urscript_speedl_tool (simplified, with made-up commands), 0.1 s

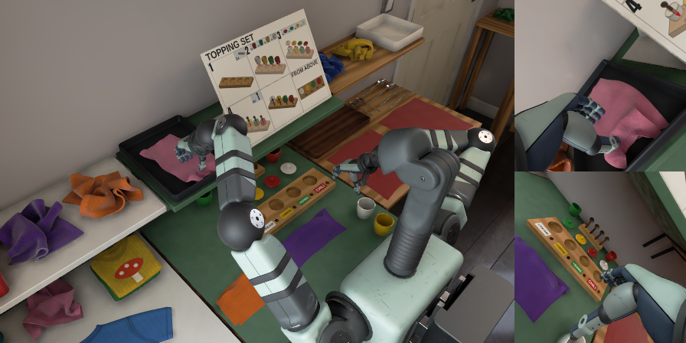R 280 986 983, 0 100 0, -68 0 74, 81, tips 13 -11 103, 18 87 105, 3 90 106, -10 91 103. L -177 770 858, -6 100 7, 67 9 -74, 42, tips 13 -12 105, 18 -67 105, 3 -67 105, -10 -67 103. Base. Camera 1165, -1 69 73, 100 1 0

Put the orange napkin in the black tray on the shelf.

right: speedl(in_tool([0.000, 0.000, 0.000, 0.00, 0.00, 0.00]), a=5)
right: rq_move(1)
right: set_thumb([0.000, 0.000, 0.000])
right: set_index([0.000, 0.000, 0.000])
right: set_middle([0.000, 0.000, 0.000])
right: set_ring([0.000, 0.000, 0.000])
left: speedl(in_tool([-0.023, 0.003, -0.074, 0.07, 0.01, 0.00]), a=5)
left: rq_move(105)
left: set_thumb([0.000, 0.035, -0.001])
left: set_index([0.000, -0.036, 0.000])
left: set_middle([0.000, -0.034, 0.000])
left: set_ring([-0.002, -0.036, -0.010])
set_base([0.000, 0.000, 0.00])
